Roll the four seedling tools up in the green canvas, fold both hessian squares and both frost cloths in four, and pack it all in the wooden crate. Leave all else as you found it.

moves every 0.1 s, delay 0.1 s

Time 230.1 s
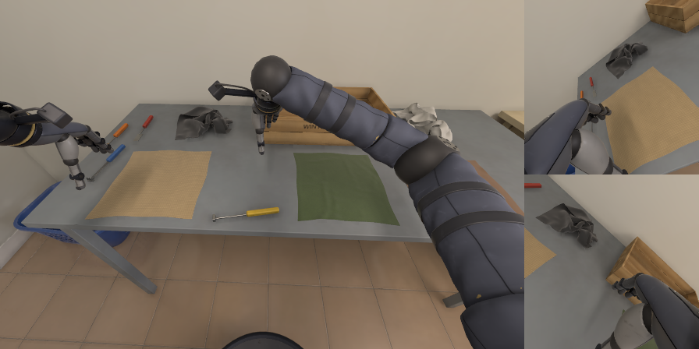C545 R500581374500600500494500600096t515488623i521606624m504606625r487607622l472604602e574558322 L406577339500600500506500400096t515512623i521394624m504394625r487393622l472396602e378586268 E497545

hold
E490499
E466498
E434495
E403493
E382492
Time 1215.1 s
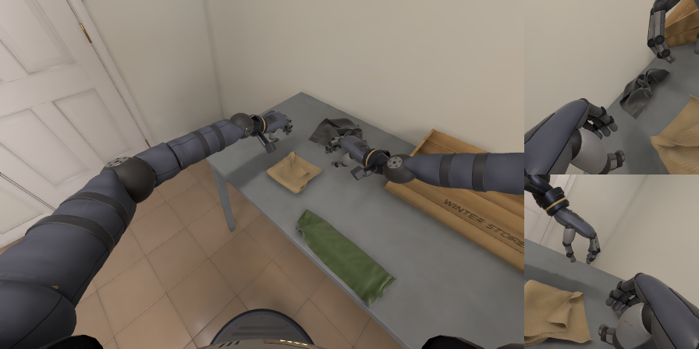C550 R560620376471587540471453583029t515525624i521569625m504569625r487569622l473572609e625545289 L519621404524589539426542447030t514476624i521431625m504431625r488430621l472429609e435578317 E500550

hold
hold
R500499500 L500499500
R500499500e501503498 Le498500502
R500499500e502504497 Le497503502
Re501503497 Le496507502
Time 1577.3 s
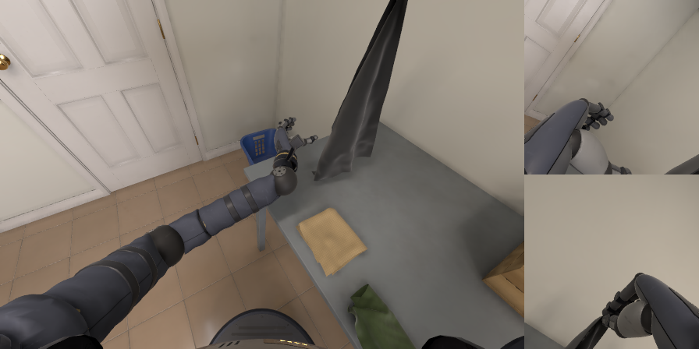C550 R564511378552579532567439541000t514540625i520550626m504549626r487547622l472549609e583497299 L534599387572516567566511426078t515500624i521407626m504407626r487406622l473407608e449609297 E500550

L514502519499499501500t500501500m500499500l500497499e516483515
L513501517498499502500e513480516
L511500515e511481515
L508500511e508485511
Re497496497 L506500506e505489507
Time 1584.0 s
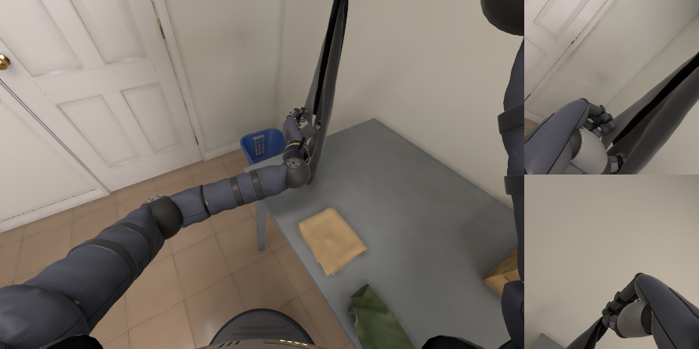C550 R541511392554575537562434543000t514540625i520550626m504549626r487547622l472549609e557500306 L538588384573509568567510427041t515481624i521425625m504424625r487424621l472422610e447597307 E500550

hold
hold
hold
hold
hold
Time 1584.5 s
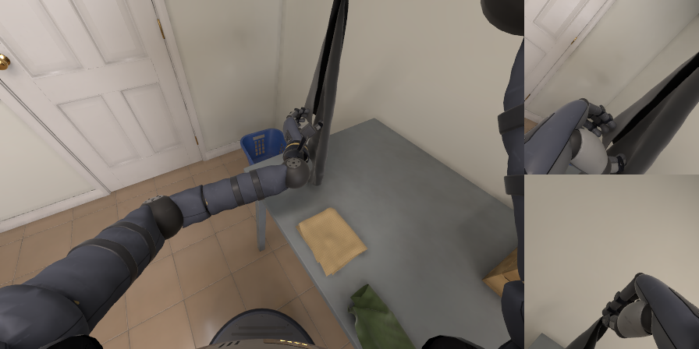C550 R541511392554575537562434543000t514540625i520550626m504549626r487547622l472549609e557500306 L539588384573509568567510427042t515481624i521425625m504424625r487424621l472422610e447597307 E500550

hold
hold
hold
hold
hold
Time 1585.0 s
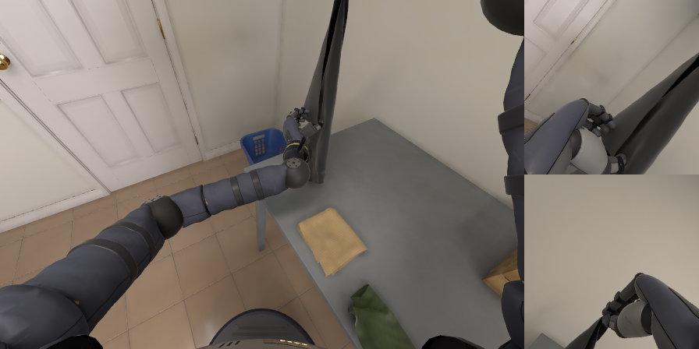C550 R541511392554575537562434543000t514540625i520550626m504549626r487547622l472549609e557500306 L539588384573509568567510427042t515481624i521425625m504424625r487424621l472422610e447597307 E500550

hold
hold
hold
hold
hold
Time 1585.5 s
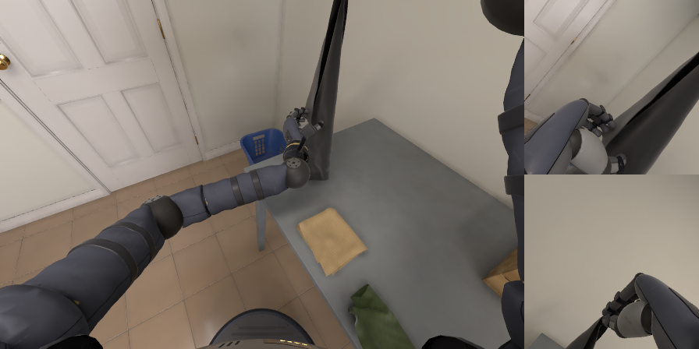C550 R541511392554575537562434543000t514540625i520550626m504549626r487547622l472549609e557500306 L539588384573509568567510427042t515481624i521425625m504424625r487424621l472422610e447597307 E500550

hold
hold
hold
hold
hold
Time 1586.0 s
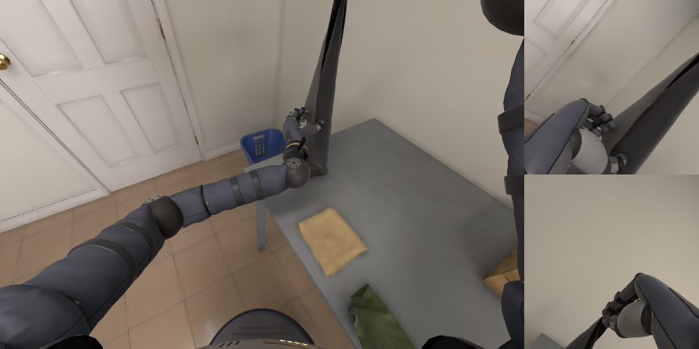C550 R541511392554575537562434543000t514540625i520550626m504549626r487547622l472549609e557500306 L539588384573509568567510427042t515481624i521425625m504424625r487424621l472422610e447597307 E500550

hold
hold
hold
hold
hold
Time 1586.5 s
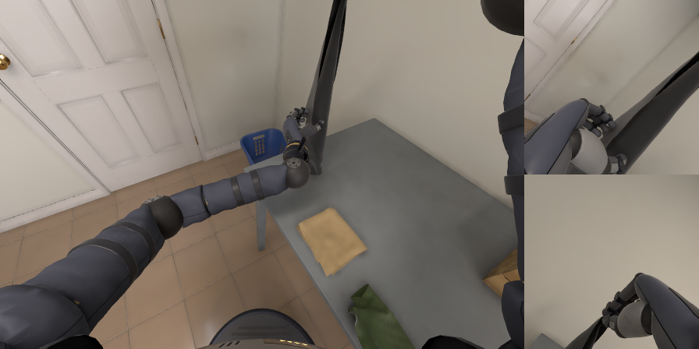C550 R541511392554575537562434543000t514540625i520550626m504549626r487547622l472549609e557500306 L539588384573509568567510427042t515481624i521425625m504424625r487424621l472422610e447597307 E500550

hold
hold
hold
hold
hold
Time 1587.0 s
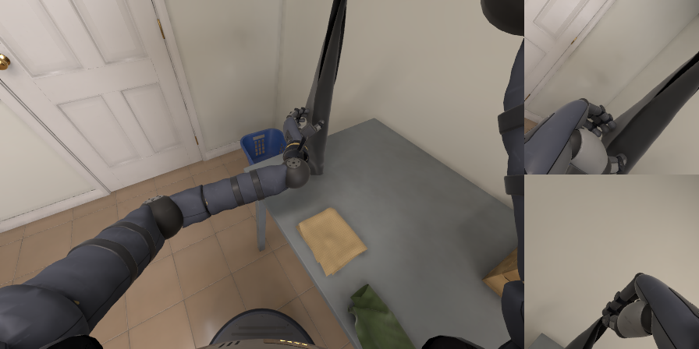C550 R541511392554575537562434543000t514540625i520550626m504549626r487547622l472549609e557500306 L539588384573509568567510427042t515481624i521425625m504424625r487424621l472422610e447597307 E500550

hold
hold
hold
hold
hold
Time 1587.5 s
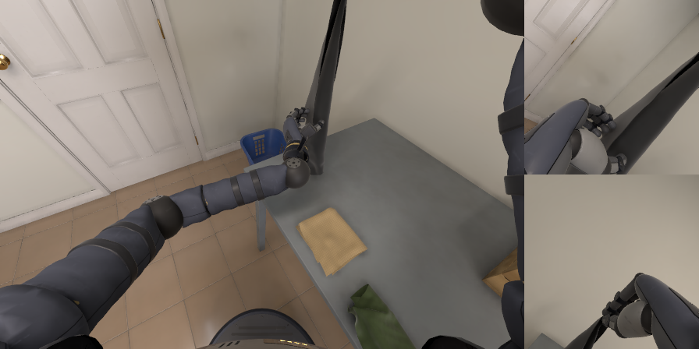C550 R541511392554575537562434543000t514540625i520550626m504549626r487547622l472549609e557500306 L539588384573509568567510427042t515481624i521425625m504424625r487424621l472422610e447597307 E500550

hold
hold
hold
hold
hold
hold
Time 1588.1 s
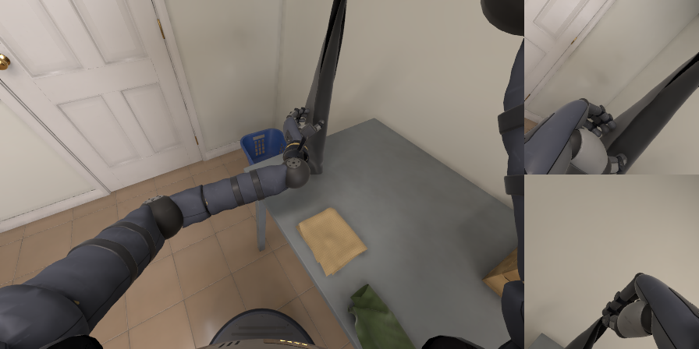C550 R541511392554575537562434543000t514540625i520550626m504549626r487547622l472549609e557500306 L539588384573509568567510427042t515481624i521425625m504424625r487424621l472422610e447597307 E500550

hold
hold
hold
hold
hold
hold
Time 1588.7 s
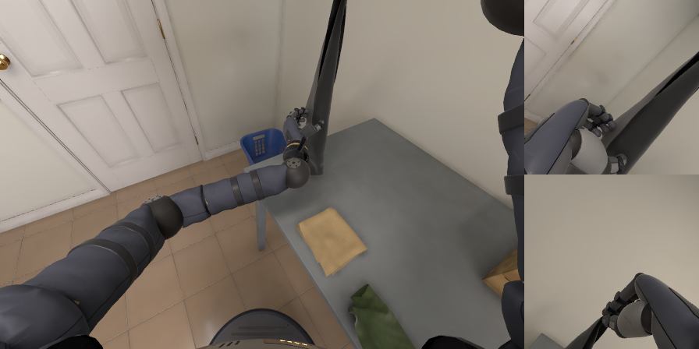C550 R541511392554575537562434543000t514540625i520550626m504549626r487547622l472549609e557500306 L539588384573509568567510427042t515481624i521425625m504424625r487424621l472422610e447597307 E500550

hold
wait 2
L495503496t500502500i500498500m500499500r500499500l500499500
L488506493500500501500t500505500i500496500m500496500r500496500l500496500
L482509491499501501500t500504500
L478511491499501501500t500504500i500497500m500497500r500496500l500497500
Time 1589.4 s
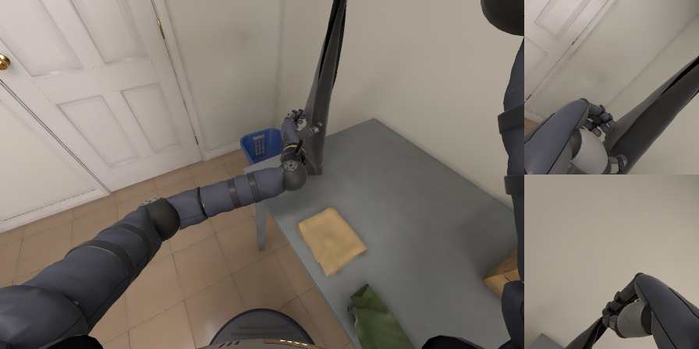C550 R541511392554575537562434543000t514540625i520550626m504549626r487547622l472549609e556500306 L535589382573510568567511427047t515484624i521422625m504422625r487422621l472419610e442599305 E500550

L478511493499501501500t500503500i500497500m500497500r500497500l500497500e476503495
L479510496499500501500t500503500i500496500m500497500r500497500l500497500
R500500500 L482508500499500501500t500504500i500496500m500496500r500496500l500496500e484506492
L484507503499500502500i500497500e489511489
L485506507499500502500t500504500i500496500m500496500r500496500l500497500e493511489
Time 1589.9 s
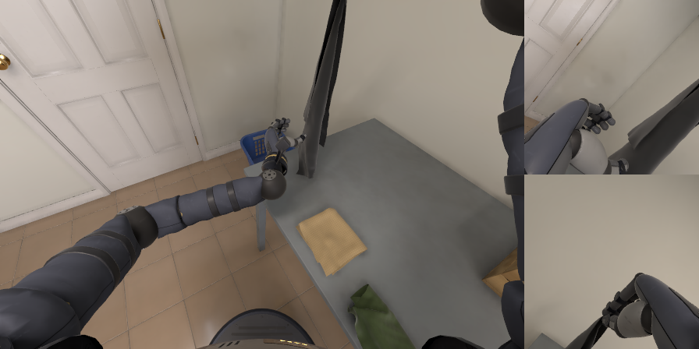C550 R541511392554575537562434543000t514540625i520550626m504549626r487547622l472549609e557500306 L525595380573513567566510426056t515489624i521417625m504417625r487417621l472414610e433602302 E500550

L486506511499500501500t500504500r500497500l500497499e495510490
L485505514499500501500t500504500i500496500m500496500r500496500l500497499e496508492
L483505517498500502500t500504500i500497500m500496500r500497500l501497499e496506493
L483504519t500504500i500496500m500496500r500496500l500495498e498505494
L483504519499499501500t500504500i500496500m500496500r500496500l500495498e499504496
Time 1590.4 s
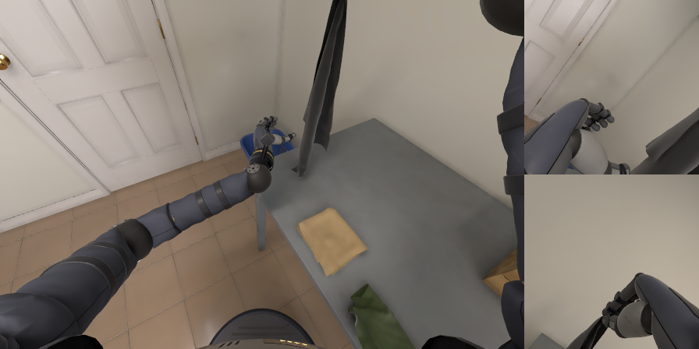C550 R541511392554575537562434543000t514540625i520550626m504549626r487547622l472549609e556500306 L516598386573517566566510425068t515494624i521412625m504412625r487411621l473411609e430607297 E500550

L485503517499499501500e498500499
L488501516t500503500i500498500m500498500r500498500l499495498
L493500517
L497500518i500498500m500498500r500498500
L502500520500499500500
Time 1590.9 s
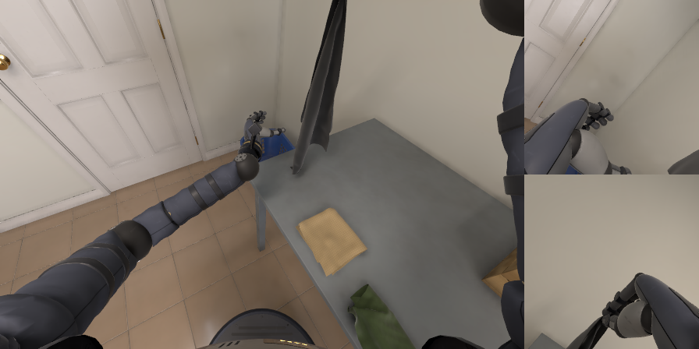C550 R541512392554575537562434543000t514540625i520550626m504549626r487547622l472549609e557501306 L509600397572518567566510426077t515500624i521407625m504407625r487407622l473408608e430606298 E500550

L506500521t500501500
L509499518500499500500e515491511
L510500515
L511499512
L513499510
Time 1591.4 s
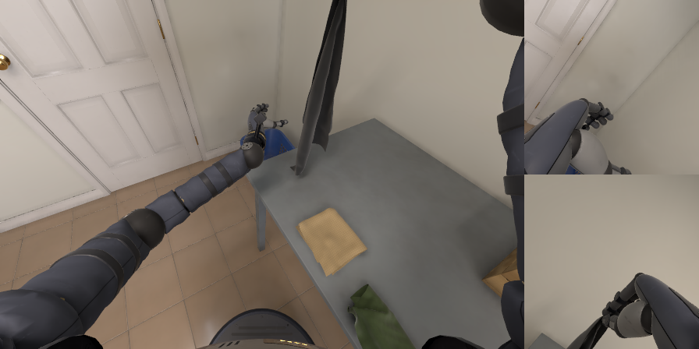C550 R541512392554575537562434543000t514540625i520550626m504549626r487547622l472549609e556501306 L512600407571518568567510426080t514501624i521406625m504406625r487406622l473408608e437602302 E500550

L514500509
L513500507
L512499505
L511499502
L510500499
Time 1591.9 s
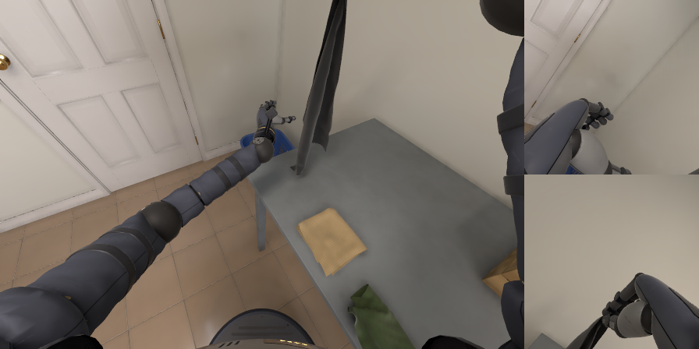C550 R541512392554575537562434543000t514540625i520550626m504549626r487547622l472549609e556501306 L520600412571519568567510427080t514501624i521406625m504406625r487406622l473408608e447600305 E500550

L511500496
L512500493e506499500
L513500491e506500500
L513499490
L513500490
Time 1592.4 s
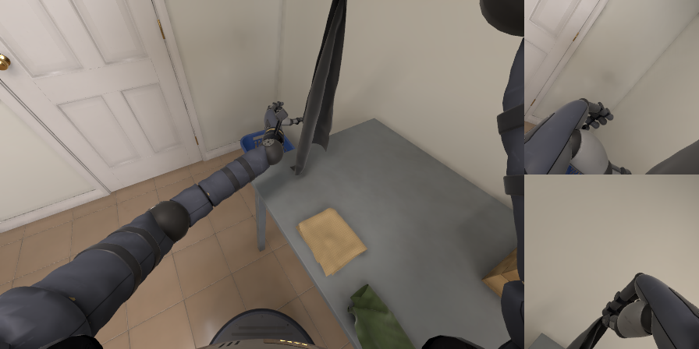C550 R541512392554575537562434543000t514540625i520550626m504549626r487547622l472549609e557501306 L526600409571518568567510427080t514501624i521406625m504406625r487405622l473408608e450600305 E500550

L513499491e505498501
L513499491e502493505
L513499491e501492506
L513500491e502492506
L513499490e503491507
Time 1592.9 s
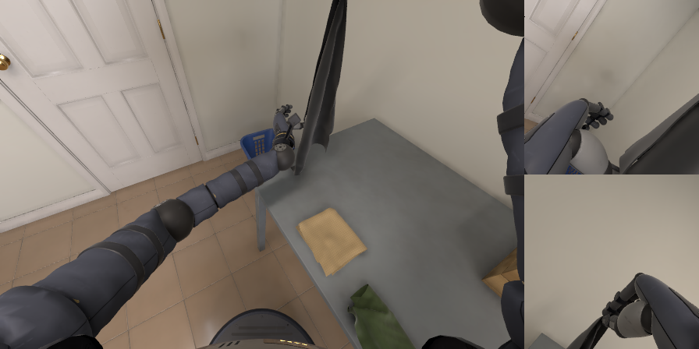C550 R541512392554575537562434543000t514540625i520550626m504549626r487547622l472549609e557501306 L534599403571518568567510427080t514501624i521406625m504406625r487406622l473408608e453597307 E500550

L513499490e503491506
L513499490e504491505
L513499490e505491505
L513499490e505490506
L512499491e506490506
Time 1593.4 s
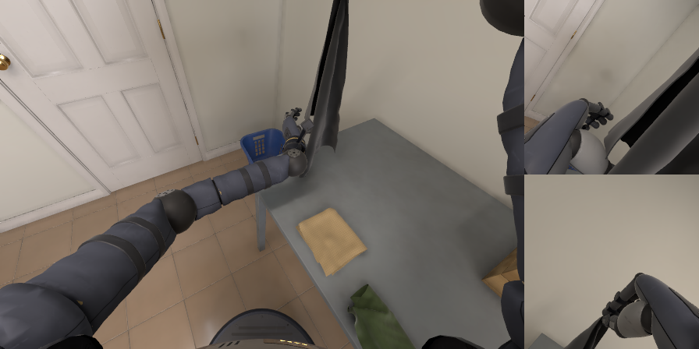C550 R541512392554575537562434543000t514540625i520550626m504549626r487547622l472549609e557501306 L541599398571518568567510427080t514501624i521406625m504406625r487406622l473408608e455592310 E500550

L511499493e506494503
L509499494
L508498496
L507496498r500502500l500499500
L506493499501500501500t501493501i500503500m500502500r500506500l500502501
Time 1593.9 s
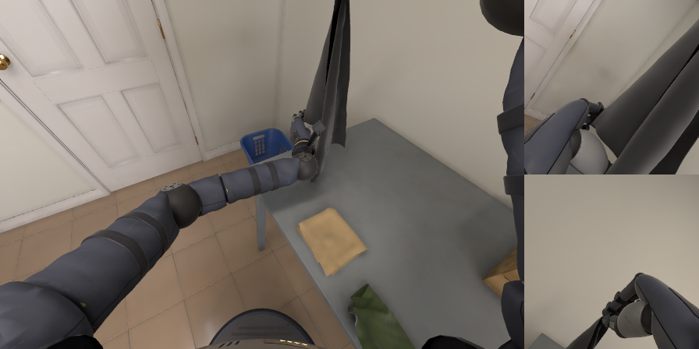C550 R541511392554575537562434543000t514540625i520550626m504549626r487547622l472549609e556500306 L547598395571519568567510427080t514501624i521406625m504406625r487406622l473408608e458590310 E500550

L505490500t501486501i500507501m500504500
L504489500501500500500t501482500i500509501m500505500
L504489500502500499500t500486499i500508500m500505500r500503500l500502501
L504489499t500489498i500508499m500507499r500505500l500505500
L504490499501500499500i500506499m500507500r500507500l499505500
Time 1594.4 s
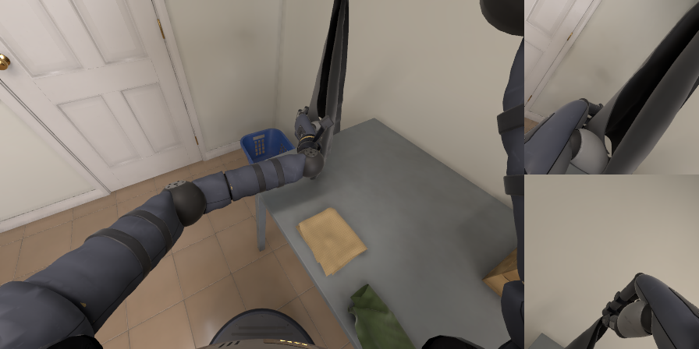C550 R541511392554575537562434543000t514540625i520550626m504549626r487547622l472549609e556500306 L549593395571517568567512427052t515482625i521417626m504412625r487413622l473411609e461589311 E500550

L503491499501500498500t500501500i500502500m500504500r500504500l499501500
L502492499t500508501i500498500m500501501r500501500l499500500
L502494499501501499500t500512501i500495500m500498500r500498500l500499500
L501496499e499496502
L500498499501500500500m500499500r500498500
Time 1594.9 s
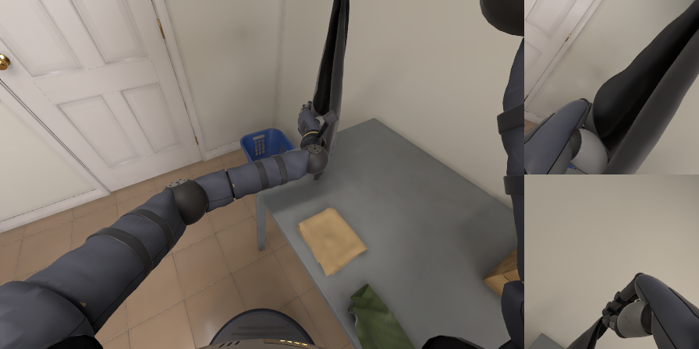C550 R541511392554575537562434543000t514540625i520550626m504549626r487547622l472549609e556500306 L551589394572514568567512427053t515485625i521418625m504417625r487417622l472414609e461588311 E500550

Lt500502500
hold
hold
hold
hold
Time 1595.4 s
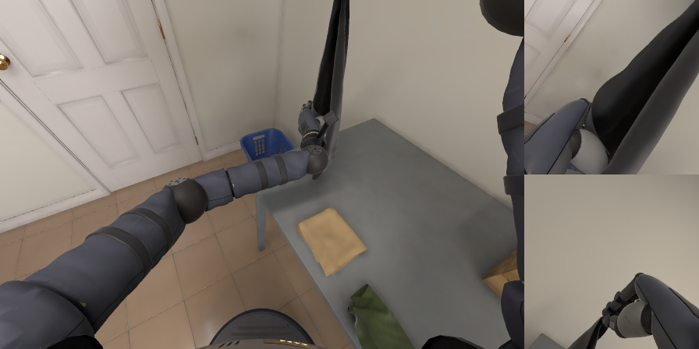C550 R541512392554575537562434543000t514540625i520550626m504549626r487547622l472549609e557501306 L551588394572514568567512427059t515490625i521416625m504416625r487415622l472413609e461587311 E500550

hold
hold
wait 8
L500500499r500503500l501502500
L501500499t500494500i500504500m500502500r500506500l501506500
L501501498t500487499i500507500m500504500
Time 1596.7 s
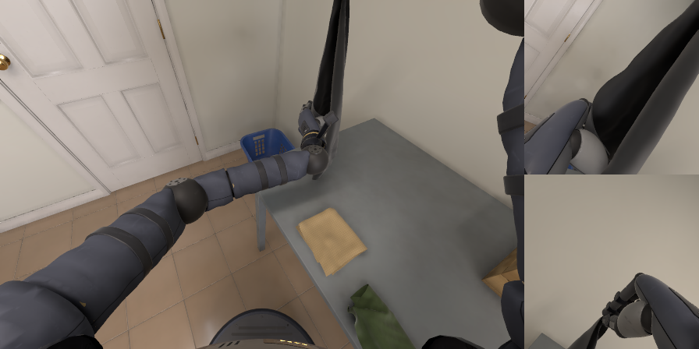C550 R541512392554575537562434543000t514540625i520550626m504549626r487547622l472549609e557501306 L551588394572514568567512427059t515490625i521416625m504416625r487417622l473415609e461587311 E500550

L502501498t501482497i500510499m500506499r500504500l500504500
L502500498t501484497i500510499m500507499r500505500l500505500
L501500498t501488498i500509499m500508499r500507500l500507500
L501501498t500492499i500507500m500507500r500507500l500507500
L501501498t500494499i500506499m500507500r500507500l500506500
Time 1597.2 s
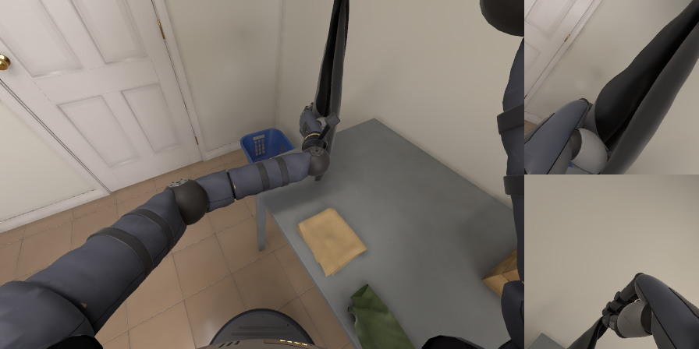C550 R541512392554575537562434543000t514540625i520550626m504549626r487547622l472549609e557501306 L552589393572514568567512427023t516467622i521431624m504427624r487428622l473426609e462588311 E500550

L502500497t500494499i500506499m500506500r500506500l500506500
L502500497t500494499i500506499m500506499r500506500l500505500
L502500498r500505500l500504500
L502500498t500496499i500504500m500504500r500504500l500504500
L502501498t500497499i500504500m500503500r500503500l500504500
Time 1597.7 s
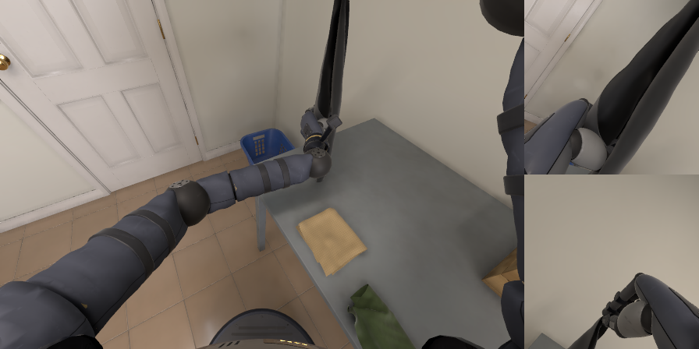C550 R541512392554575537562434543000t514540625i520550626m504549626r487547622l472549609e557501306 L553589392572514568567512427007t516459620i521440623m504435624r487436622l473434609e462588310 E500550

Lt500497499m500503500r500503500l500504500
L501500499t500497500i500503500m500503500r500503500l500503500
L501500499t500497500m500503500r500503500l500502500
Lt500497500i500503499m500503500r500503500l500502500
L500500499t500498500r500503500l500503500
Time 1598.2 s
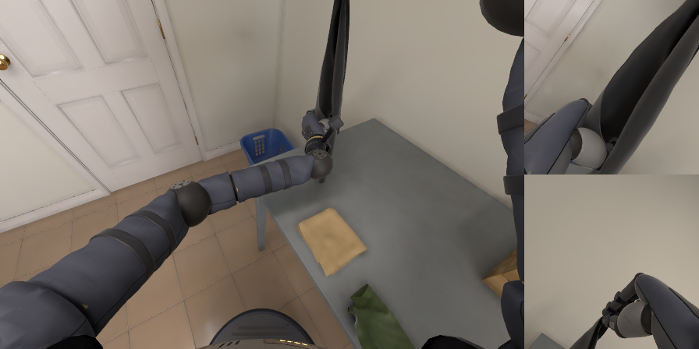C550 R541512392554575537562434543000t514540625i520550626m504549626r487547622l472549609e557501306 L553590391572514568567512427000t516456620i521442624m504440624r487441622l473439609e463589310 E500550

Lt500501501i500502500r500503500l500503500
Lt499504502i500501501m500500501
Lt499505502i500500501l500502500
Lr500502500l500502500
Lt500503501m500501500l500502500
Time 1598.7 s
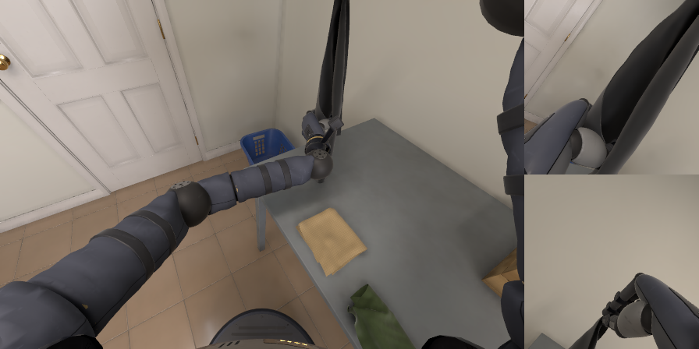C550 R541512392554575537562434543000t514540625i520550626m504549626r487547622l472549609e557501306 L553590391572514568567512427004t515460623i521443625m504441625r487444622l472443609e463589310 E500550

Lt500503501
hold
Lr500501500
hold
Lt500501500i500499500
